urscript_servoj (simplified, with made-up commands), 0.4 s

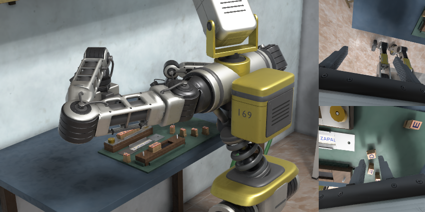R joints 56 41 -62 89 -115 94 19, 479 -231 68, 0 -1 -100, 37 -93 0, 32. L joints 109 81 -87 134 -73 103 -125, 287 295 272, 0 0 -100, 0 -100 0, 110. Torso joints 415. Base. Camera -811 1214 895, 64 -68 -37, -74 -68 -3
right: servoj([0.9847, 0.7218, -1.0835, 1.5604, -2.0022, 1.6405, 0.3334])
right: rq_move(182)
left: servoj([1.8942, 1.4185, -1.5212, 2.3448, -1.2723, 1.7969, -2.1797])
left: rq_move(0)
set_torso([0.415])
set_base([0.000, 0.000, 0.0000])

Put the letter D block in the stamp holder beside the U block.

right: servoj([0.9631, 0.7126, -1.0955, 1.5396, -2.0205, 1.6077, 0.3259])
